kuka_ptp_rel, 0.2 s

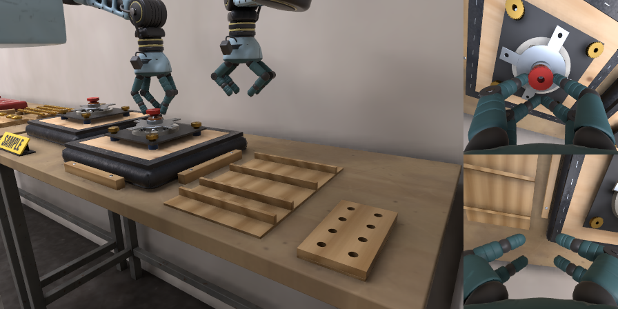R joints 65 52 -70 106 75 -94 -49, 463 -216 149, 0 0 -100, -18 98 0, 38, tips 19 -27 112, 19 27 111, -19 27 111, -19 -27 111. L joints 94 14 -108 105 -90 72 -157, 373 -14 124, 0 0 -100, -39 92 0, 32, tips 19 24 131, 19 -25 131, -19 -6 126, -19 6 126. Torso joints 738. Base. Camera -182 -669 255, 76 58 -30, 60 -80 -3

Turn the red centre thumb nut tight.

R: PTP_REL {A1 0.02, A2 0.14, A3 0.05, A4 0.22, A5 0.05, A6 -0.04, A7 0.08}
L: PTP_REL {A1 1.14, A2 0.90, A3 -0.94, A4 1.98, A5 0.23, A6 -0.75, A7 24.43}
L: GRIP(37.7)
L: SET_thumb({thumb_x 0.0, thumb_y 7.0, thumb_z 0.8})
L: SET_index({index_x 0.0, index_y -8.4, index_z 1.1})
L: SET_middle({middle_x 0.0, middle_y -5.7, middle_z 1.0})
L: SET_ring({ring_x 0.0, ring_y 5.6, ring_z 1.0})
